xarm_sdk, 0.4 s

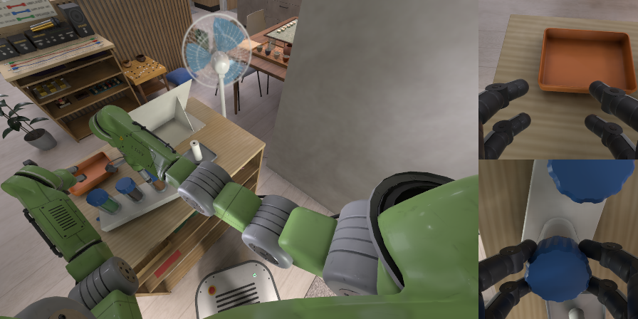R 532 201 148, 0 0 -100, 87 49 0, 37, tips 20 -26 145, 18 26 145, -18 28 145, -18 -28 146. L 577 495 148, 55 37 -75, 56 -83 0, 55, tips 18 36 147, 18 -36 147, -18 -35 147, -18 35 147. Base. Camera 105 -18 724, 56 -16 -81, -28 -96 0
right.set_servo_cartesian([532.0, 201.4, 147.7, -179.7, 0.1, 119.3])
right.set_gripper_position(246)
right.move_thumb(19.6, -26.3, 145.1)
right.move_index(18.4, 26.3, 145.2)
right.move_middle(-18.4, 27.7, 145.4)
right.move_ring(-18.4, -28.5, 145.6)
left.set_servo_cartesian([576.8, 494.9, 148.2, -180.0, -41.3, 34.1])
left.set_gripper_position(373)
left.move_thumb(18.4, 35.8, 146.9)
left.move_index(18.4, -35.5, 146.8)
left.move_middle(-18.4, -35.2, 146.9)
left.move_ring(-18.4, 35.2, 146.9)
base.move(0.0, 0.0, 0.0)

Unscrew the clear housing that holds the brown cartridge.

right.set_servo_cartesian([532.2, 202.0, 149.6, -180.0, -0.3, 131.3])
right.set_gripper_position(147)
right.move_thumb(18.4, 6.5, 129.8)
right.move_index(18.4, -19.8, 119.1)
right.move_middle(-18.4, -20.2, 118.0)
right.move_ring(-18.4, 20.8, 118.2)
left.set_servo_cartesian([576.5, 494.9, 147.8, -180.0, -41.3, 34.1])
left.set_gripper_position(375)
left.move_thumb(18.4, 36.4, 146.4)
left.move_index(18.4, -35.9, 146.6)
left.move_middle(-18.4, -35.4, 146.6)
left.move_ring(-18.4, 35.4, 146.6)
